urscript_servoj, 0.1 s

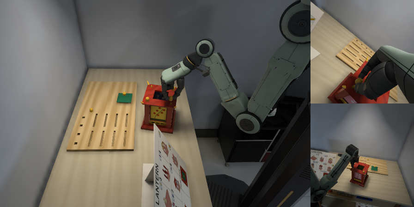R joints 17 -2 139 27 -106 -30, 453 -5 226, 0 1 -100, 88 47 0, 5, tips 19 38 149, 21 70 150, 8 54 76, -13 52 67. Torso joints 708. Base. Camera 228 728 846, 28 -70 -66, -91 -40 3
servoj([0.2891, -0.0396, 2.4197, 0.4631, -1.8572, -0.5285])
rq_move(245)
set_thumb([0.019, 0.038, 0.149])
set_index([0.021, 0.070, 0.150])
set_middle([0.008, 0.054, 0.076])
set_ring([-0.013, 0.052, 0.067])
set_torso([0.708])
set_base([0.000, 0.000, 0.0000])

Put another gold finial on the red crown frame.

servoj([0.3035, -0.0516, 2.3924, 0.4642, -1.8409, -0.5641])
rq_move(255)
set_thumb([0.020, 0.047, 0.146])
set_index([0.023, 0.061, 0.147])
set_middle([0.008, 0.053, 0.076])
set_ring([-0.013, 0.051, 0.068])
